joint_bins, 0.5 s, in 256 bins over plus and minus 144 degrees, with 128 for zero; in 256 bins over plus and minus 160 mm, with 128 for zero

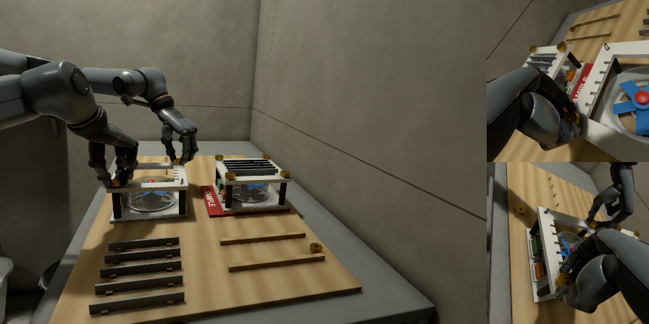R joints 57 45 -62 116 53 -62 30, 531 36 933, 1 -1 -100, 62 78 0, 14, tips 17 31 123, 25 64 124, 6 60 123, -14 43 56. L joints 54 58 -53 94 71 -54 8, 672 179 933, 0 1 -100, -80 60 0, 14, tips 18 -32 123, 25 -63 125, 6 -61 124, -14 -43 56. Torso joints 637. Base. Camera 634 -574 1171, 27 91 -31, 96 -26 7

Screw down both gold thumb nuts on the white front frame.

128 128 128 128 129 128 127 54 123 106 135 129 140 131 128 139 131 128 128 128 128 128 128 128 127 128 129 53 130 149 135 129 112 133 128 116 132 128 128 128 128 128 128 128
